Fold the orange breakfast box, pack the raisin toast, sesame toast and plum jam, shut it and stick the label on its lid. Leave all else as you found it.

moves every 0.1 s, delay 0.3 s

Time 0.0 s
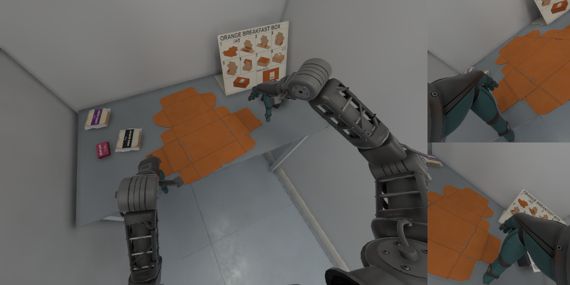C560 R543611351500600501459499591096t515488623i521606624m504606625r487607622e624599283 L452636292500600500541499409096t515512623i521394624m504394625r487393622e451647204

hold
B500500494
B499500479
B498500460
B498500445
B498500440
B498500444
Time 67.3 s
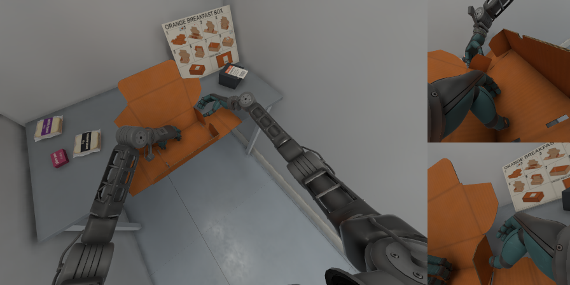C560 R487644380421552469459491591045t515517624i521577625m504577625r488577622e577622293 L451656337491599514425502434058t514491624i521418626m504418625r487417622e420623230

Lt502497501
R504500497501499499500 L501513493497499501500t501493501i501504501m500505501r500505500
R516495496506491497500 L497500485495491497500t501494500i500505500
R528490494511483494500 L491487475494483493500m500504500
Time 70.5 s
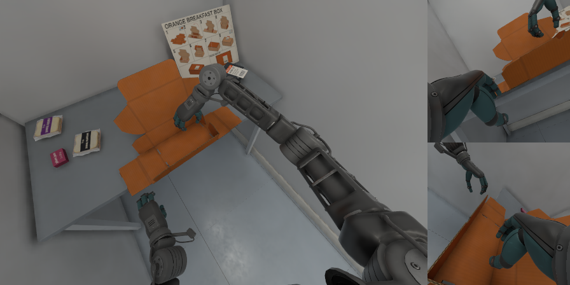C560 R476628345493599514415502448045t515517624i521577625m504577625r488577622e567605305 L445656273474583550556555438045t515483624i521423625m504423625r487422622e454642144

hold
hold
hold
R498523500 L508497510e502507514
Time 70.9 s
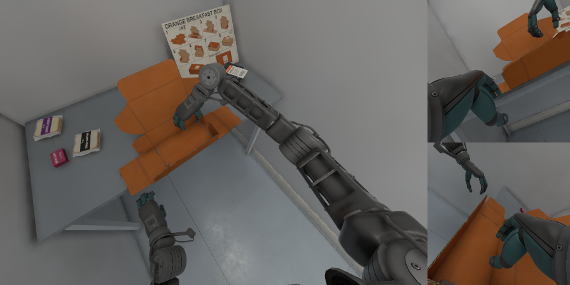C560 R475628345493599514415502448045t515517624i521577625m504577625r488577622e567605305 L445656273474583550556555438045t515483624i521423625m504423625r487422622e454642145

R496546501 L516493521499500500500e496513530
R496561500 L521491527498499500500e488516541
R496555501501500500500 L519491525e484513541
R497543500 L512495516e490508527
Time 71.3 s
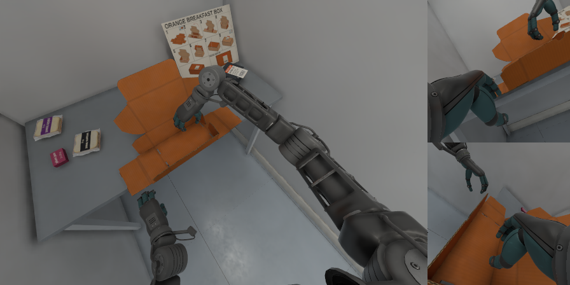C560 R475637345493599514415502448045t515517624i521577625m504577625r488577622e566608303 L448655277474583549556555438045t515483624i521423625m504423625r487422622e454645150

R498527500 L505498506e496503511
R500517500
R501514499
R502514500
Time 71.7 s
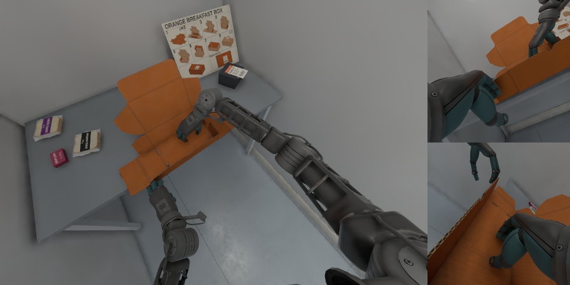C560 R473654346493599514415502448045t515517624i521577625m504577625r488577622e565613300 L453653284473584548556554437045t515483624i521423625m504423625r487422622e450648161

R503514500
hold
hold
Ri499503502
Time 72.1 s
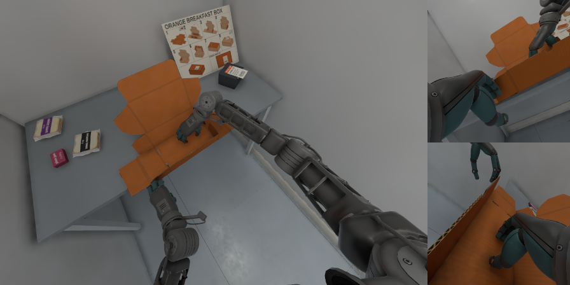C560 R473654346491599514415500447044t515517624i521575624m504577625r488577622e565614300 L453653284473584548556554437045t515483624i521423625m504423625r487422622e450648161

hold
L501500498
Ri499504502
L501500498
hold
Ri499505501
hold
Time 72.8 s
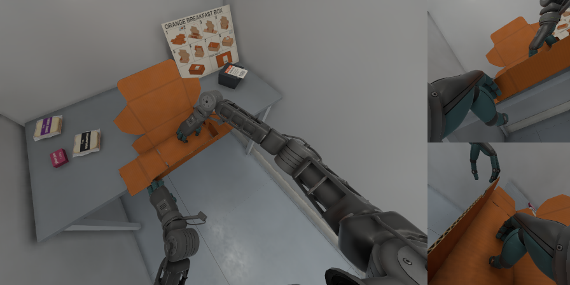C560 R473654346491599513415499447044t515517624i521575625m504577625r488577622e565614300 L453653284473584548556554437045t515483624i521423625m504423625r487422622e450648161

Ri500506501 L498500500499500499500
L489499509494501496500e493503516
L481497520489501492500e480505536
Ri500506501 L480493529485502488500e471504555
L485490531482503485500e470500566
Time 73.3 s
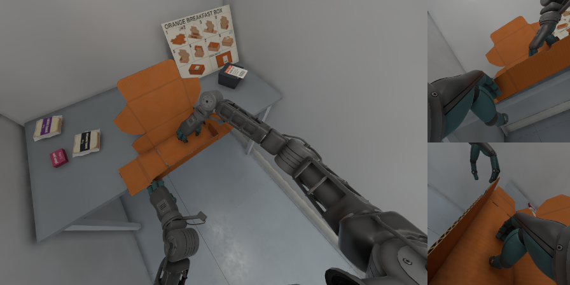C560 R473654346490599513415499447045t515517624i521576625m504577625r488577622e565614300 L452653285475586545557551435045t515483624i521423625m504423625r487422622e449649163

L494488532482503485500e474495571
L502487532483503487500e479489569
Ri499507501 L512490528488502491500e482485558
L520493522492501494500e485485545
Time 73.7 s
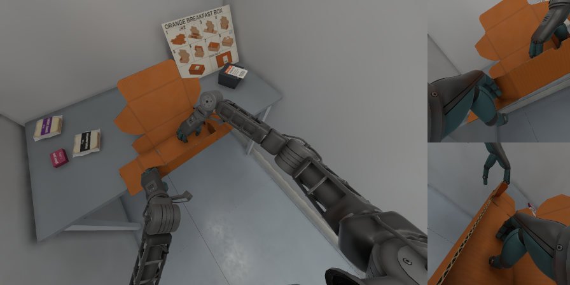C560 R473654346491599513415499447045t515517624i521576625m504577625r488577622e565614300 L447650296493597525562524425044t515483624i521425625m504423625r487422622e438649187

L525498514497500498500i500498500e490488530
L527500508501500500500i500498501e500494517
L526504501503500502500e507500505
Ri499507501 L525506496504500503500e509504498
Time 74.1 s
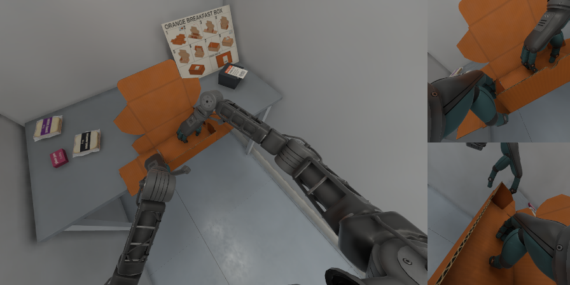C560 R473654346491599513415499447045t515517624i521576625m504577625r488577622e565614300 L454647305502599513562509422044t515483624i521424625m504423625r487422622e432643206

L520507492505499504500i501500500
L517508490507499505500i501501500
L514509490507499505500
L511508492506500505500i500502499
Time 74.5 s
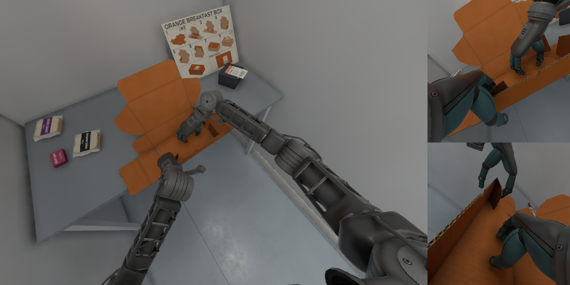C560 R473654346491599513415499447045t515517624i521577625m504577625r488577622e565614300 L464649305498598519562516423046t515483624i521421626m504423625r487422622e435644207

L506505495
L501502498i500503499
L495498501497500498500i500503500
L489495504495501496500
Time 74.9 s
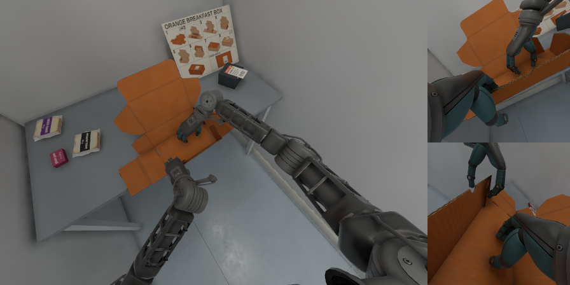C560 R473654346491599513415499447045t515517624i521577625m504577625r488577622e565614300 L468651303492596527562526425046t515483624i521422625m504423625r487422622e436645203

Rt501500500 L483492507493501494500
L479492508492501494500
L479493509492501494500e493494513
L480496509494501496500e486491513
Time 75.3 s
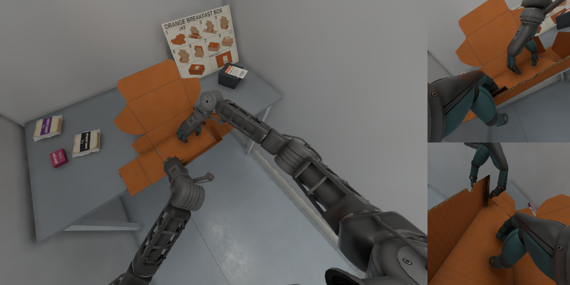C560 R473654346491599513415499447045t515517624i521577625m504577625r488577622e565614300 L464650304497598521562519424045t515483624i521424625m504423625r487422622e435645205

L481499508497500498500e480490510
L483501507i500499500e482492505
L485502506
L488502504
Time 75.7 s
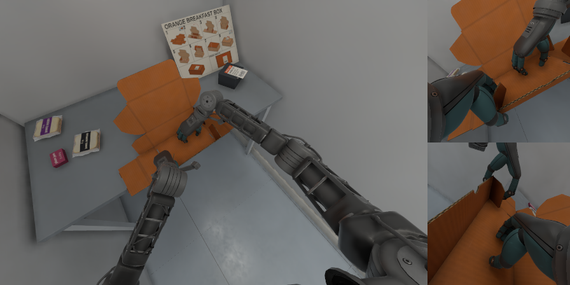C560 R473654346491599513415499447045t515517624i521577625m504577625r488577622e565614300 L457648308503599513562508422045t515483624i521424625m504423625r487422622e430641210

Lt499498500
Lt499497500
Ri499507502 L500501498t498496500
L501502496t498495500
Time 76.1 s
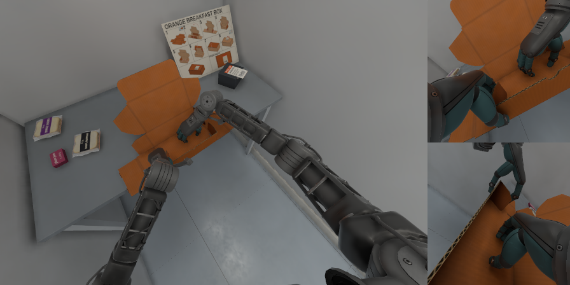C560 R473654346491599513415499447045t515517624i521577625m504577625r488577622e565614300 L453649310503599513562508422048t516486624i521423625m504423625r487422622e427640210

L502503495
L502503494t499496500
L499501491
Ri500507500 L495499488e501505489
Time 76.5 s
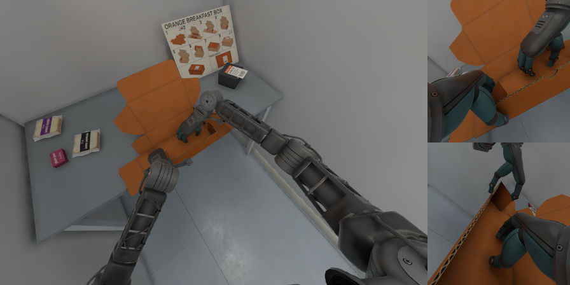C560 R473654346491599513415499447045t515517624i521577626m504577625r488577622e565614300 L453649309503599513562508422045t515483625i521423625m504423625r487422622e427640210

L491498487t500501500e500505488
L491499487t500502500
L490499488
Rt499500500i499507501 L491498487
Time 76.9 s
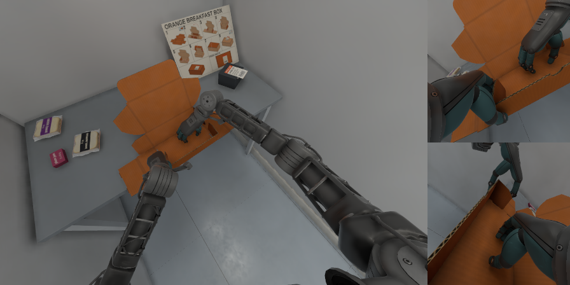C560 R473654346491599513415499447045t515517624i521577625m504577625r488577622e565614300 L452649306503599513562508422043t514481625i521423625m504423625r487422622e428642206

L491498487
L492499488
L494500492
L497500496
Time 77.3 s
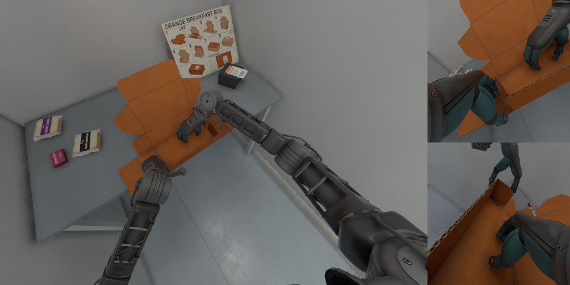C560 R473654346491599513415499447045t515517624i521577625m504577625r488577622e565614300 L448648301503599513562508422045t514483625i521423625m504423625r487422622e425642202

hold
hold
hold
hold
L499501499
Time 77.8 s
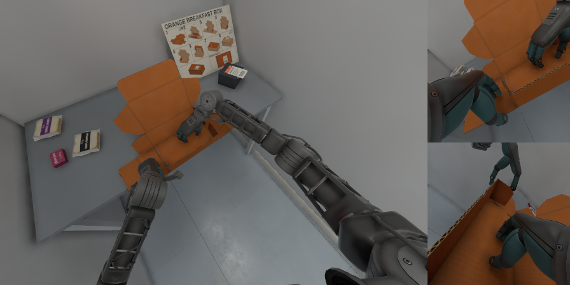C560 R473654346491599513415499447045t515517624i521577625m504577625r488577622e565614300 L447648300503599513562508422045t514483625i521423625m504423625r487422622e424642200

hold
Ri500507501
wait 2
L475498504505501490500
L450496511510502480500
L434494514514502474500
Ri499505501 L436494517516501475500
L443498524520497478500
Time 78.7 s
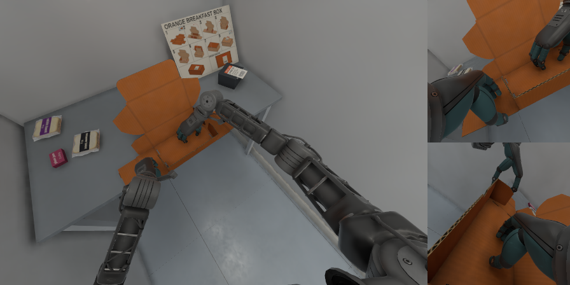C560 R473654346491599513415499447046t515517624i521578625m504577625r488577622e565614299 L438647302516597519562505422045t514483625i521423625m504423625r487422622e420642195

Rt501500500 L448501531523494481500
L453505536525492483500
L456507539524491486500
L464511539517493491500
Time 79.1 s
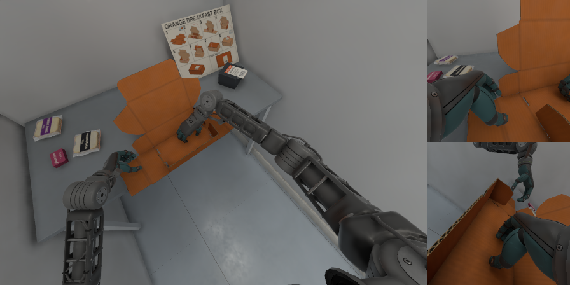C560 R473654346491599513415499447045t515517624i521577625m504577625r488577622e565614300 L416646313543580542565505424045t514483625i521423625m504423625r487422622e417641189

L474512536508496496500
L491508527
L508503517
L524500509500500500500
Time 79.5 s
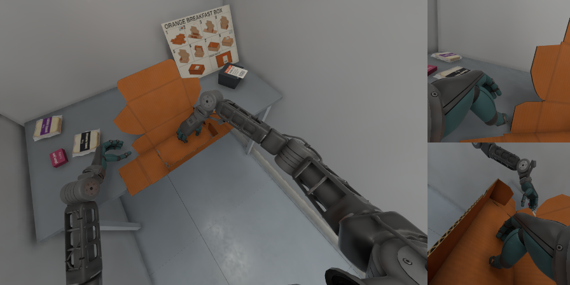C560 R473654346491599513415499447045t515517624i521577625m504577625r488577622e565614300 L401648329549560563573512432045t514483625i521423625m504423625r487422622e419641196

L532497504500500499500
L533495495500500497500
L530493486500500494500t501501500
L529494484501499492500
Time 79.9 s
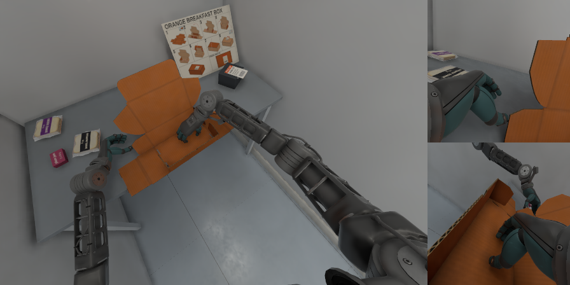C560 R473654346491599513415499447045t515517624i521577625m504577625r488577622e565614300 L408649335549560564573512433045t514483625i521423625m504423625r487422622e423642201

Rt500500501 L530495490501499491500t502501500e511506488
Ri499507502 L531498501502500490500e505502496
L528500510503500489500e501499503
L523502518503499489500e500498511
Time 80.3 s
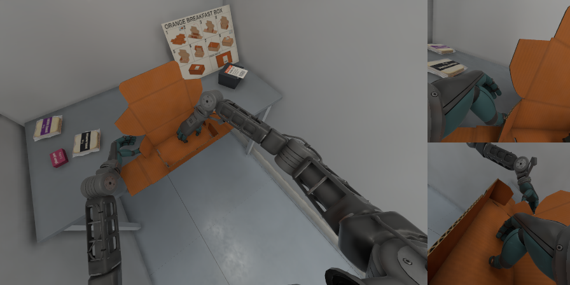C560 R473654346491599513415499447045t515517624i521577625m504577625r488577622e565614300 L421646330554554565574505433044t514482624i521423625m504423625r487422622e430645197

L517503523503499490500t502503500e495495516
Rt500500499 L508504524503499493500e492493518
Ri500508500 L501505523t502502500e494492519
L497506520501500499500e496493518
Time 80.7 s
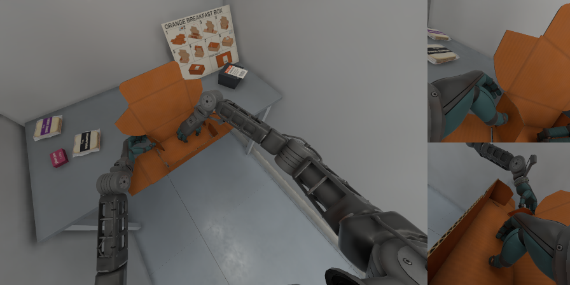C560 R473654346491599513415499447045t515517625i521576626m504577625r488577622e565614300 L431646337561543567575497434045t515483624i521423625m504423625r487422622e430644200

L496507518501500499500t501500500e493492516
L495507514t500499500e493493513
L495506510e495494510
L497503506t499498500
